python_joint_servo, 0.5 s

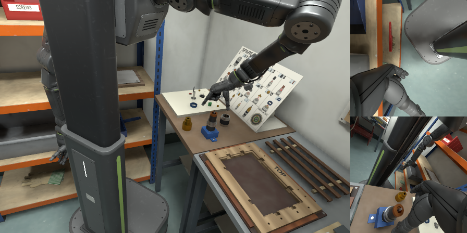R joints 38 90 -86 118 113 -46 -103, 230 -316 947, -1 0 -100, -29 96 0, 60, tips 13 -10 103, 13 89 104, 5 36 62, -9 34 55, -18 33 50. L joints -25 9 -8 32 10 -25 10, -111 273 585, -81 -5 -58, -56 -18 81, 81, tips 13 10 103, 18 -89 104, 3 -90 105, -11 -90 102, -24 -88 86. Torso joints 886. Base. Camera -521 -512 1375, 75 37 -55, 49 -87 9
right.servo_j([0.661, 1.568, -1.497, 2.063, 1.974, -0.810, -1.802])
right.gripper.move(0.060)
right.move_thumb(0.013, -0.010, 0.103)
right.move_index(0.013, 0.089, 0.104)
right.move_middle(0.005, 0.036, 0.062)
right.move_ring(-0.009, 0.034, 0.055)
right.move_little(-0.018, 0.033, 0.050)
left.servo_j([-0.436, 0.155, -0.133, 0.562, 0.166, -0.437, 0.179])
left.gripper.move(0.081)
left.move_thumb(0.013, 0.010, 0.103)
left.move_index(0.018, -0.089, 0.104)
left.move_middle(0.003, -0.090, 0.105)
left.move_ring(-0.011, -0.090, 0.102)
left.move_little(-0.024, -0.088, 0.086)
torso.move(0.886)
base.move(0.000, 0.000, 0.000)

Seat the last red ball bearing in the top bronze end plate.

right.servo_j([0.755, 1.374, -1.423, 2.023, 1.868, -0.903, -1.541])
right.gripper.move(0.026)
right.move_thumb(0.013, 0.015, 0.091)
right.move_index(0.013, 0.066, 0.091)
